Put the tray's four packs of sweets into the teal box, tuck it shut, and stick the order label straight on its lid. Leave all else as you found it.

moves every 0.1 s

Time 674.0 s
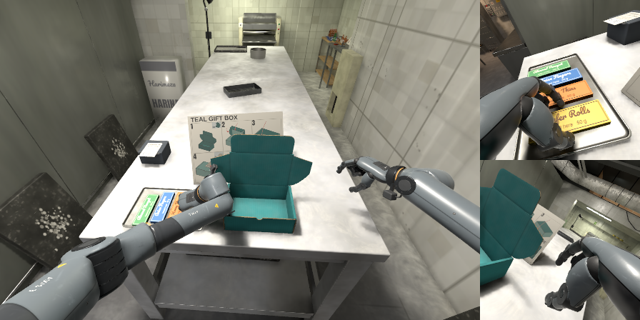C538 R589625378474590536472458586034t517512624i527581625m506544575r487540567e619583252 L454664387501593536600495508030t517486623i526423624m506456574r487460566e433600296 E503538

L500506500
L500506500
L500505499
L500505499
L499506500
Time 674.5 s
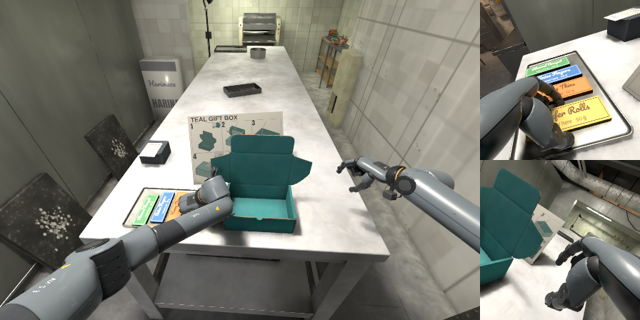C538 R589625378474590536472458586034t517512624i527581625m506544575r487540567e619583252 L454666387501593536600496508032t517487624i526421625m506456575r487460567e435601296 E503538

L499506500
L500500500i500499501
hold
L499500501
hold
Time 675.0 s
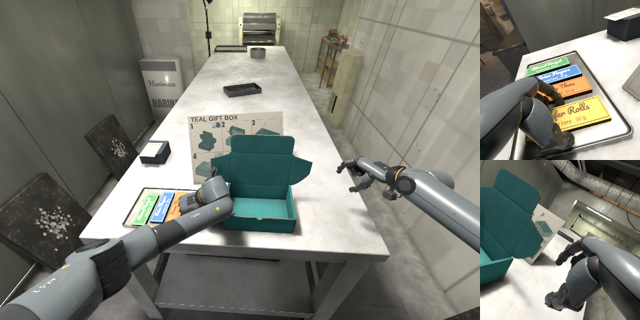C538 R589625378474590536472458586034t517512624i527581625m506544575r487540567e619583252 L454666387501593536600496508032t516487624i526421625m506456575r487460567e435601295 E503538

hold
Li500500499
Lt500496500i499505499
Lt500495500
Li499505500
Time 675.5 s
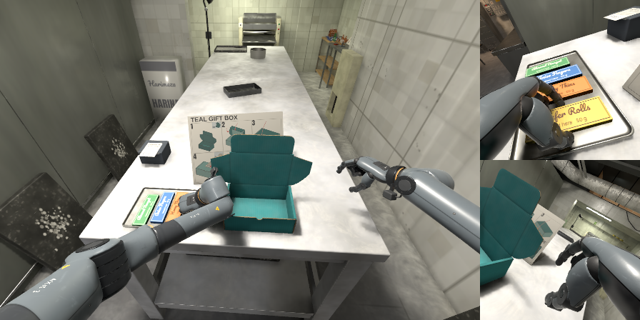C538 R589625378474590536472458586034t517512624i527581625m506544575r487540567e619583252 L454666387501593536600495508029t516486624i526424625m506456575r487460567e435601296 E503538

L499500500t500499500i500501500m500500499
Lt501493499i500506499m500500498r500500498
Lt501487498i499512498m500500497r500500497
L500499500t501484497i499515497m500500497r500500497
L500495500t501485498m500500497r500500497
L500487499t502484498i499516497m500500497r500500497
L500476497t503484498m500500497r500500497
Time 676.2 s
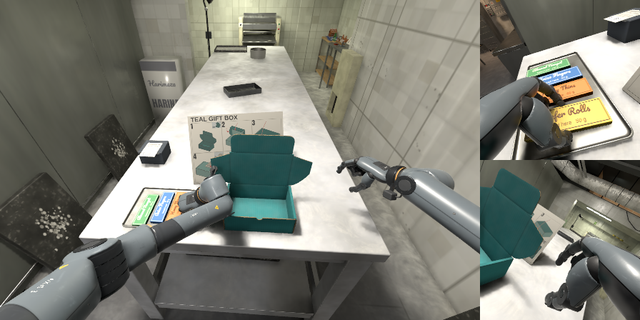C538 R589625378474590536472458586034t517512624i527581625m506544575r487540567e619583252 L454664386501593536600496508026t515483623i526425625m506456571r487460563e433601295 E503538

L501467493500501500500m500500497r500500497
L505461489500504500500
L512461486500510500500m500500497r500499497e476495496
L523467485500518500500e478494497
L533475487500525500500m500500497r500499498e482495497
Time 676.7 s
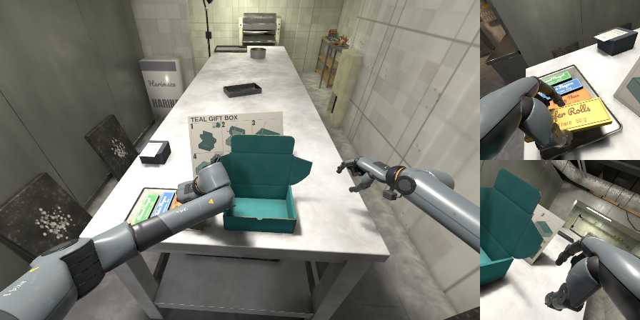C538 R589625378474590536472458586034t517512624i527581625m506544575r487540567e619583252 L458647381505593536600495498026t515483623i526425625m506456567r487459559e422599294 E503538

L540481490500530500500e487495498
L543486494499532500500e491493501
L544491499499533500500t504484498m500499499r500499499e495492503
L544496503500533499500e499492505
L545498506500533499500e502492506
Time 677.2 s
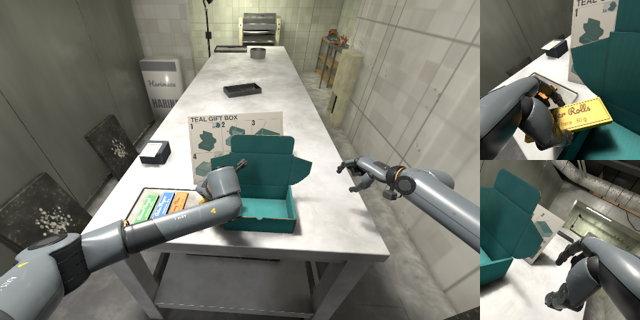C538 R589625378474590536472458586034t517512624i527581625m506544575r487540567e619583252 L481639378523594527583496444026t516483624i526425625m506455564r487458557e418595295 E503538

L545499508500533499500e505492508
L545499509500534499500e508491509
L544500509500533499500e510490510
L543499508500531499500e513490511
L538499507500528499500e514491510
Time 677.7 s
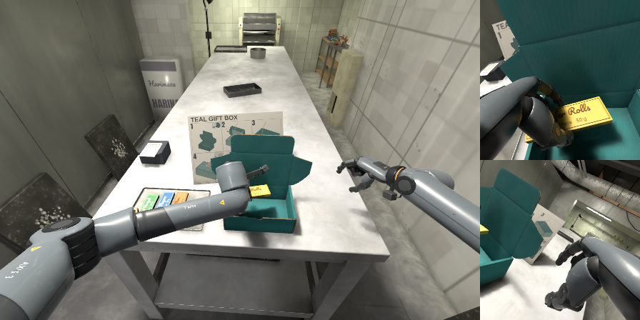C538 R589625378474590536472458586034t517512624i527581625m506544575r487540567e619583252 L507639381534594506530495405027t516483624i526425625m506455564r486457557e424590301 E503538

L528499506501520498500e512493507
L517499504501512499500
L507500502500506499500
L501499501
hold
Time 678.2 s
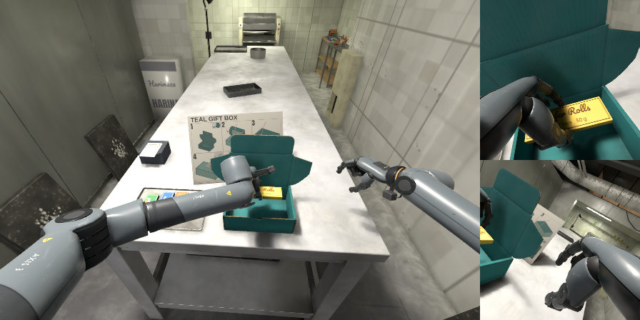C538 R589625378474590536472458586034t517512624i527581625m506544575r487540567e619583252 L516639383536593499508495400027t516483624i526425625m506455564r486457557e428588303 E503538

hold
L500509500
L500519500
L500530499
L500537499
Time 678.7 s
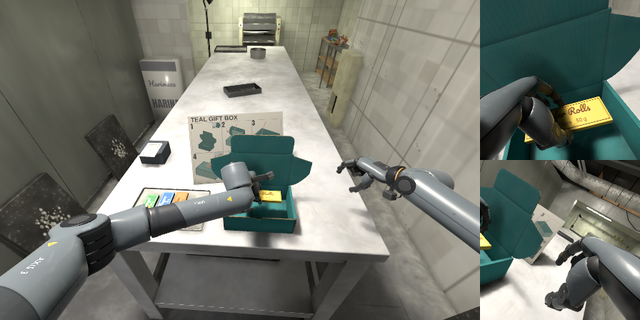C538 R589625378474590536472458586034t517512624i527581625m506544575r487540567e619583252 L516646383536593499509495400027t516483624i526425625m506455564r486457557e430591301 E503538

L499541499
L500538500e512512495
L500529500
L500520500
L500514499
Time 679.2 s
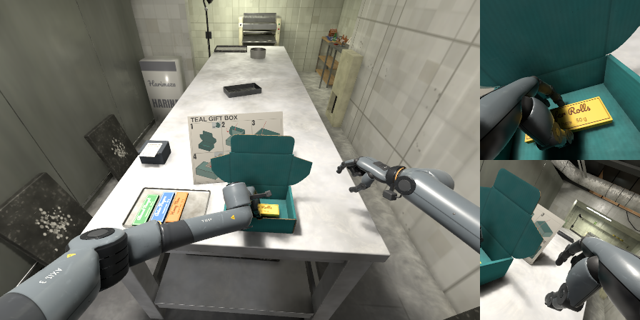C538 R589625378474590536472458586034t517512624i527581625m506544575r487540567e619583252 L516664383536593498509495400027t516483624i526425625m506455564r486457557e435597298 E503538

L499509499
hold
L500501500
hold
hold
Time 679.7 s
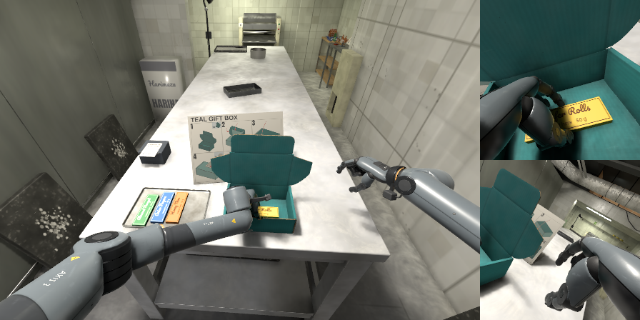C538 R589625378474590536472458586034t517512624i527581625m506544575r487540567e619583252 L516666383536593499509495400027t516483624i526425625m506455564r486457557e436598298 E503538

Lt502488498i499512497
Lt501496500i500504500
Lt500501500i500499500
Lt500501500i500499500
Lt500502500i500498500
Lt500502500i500498500
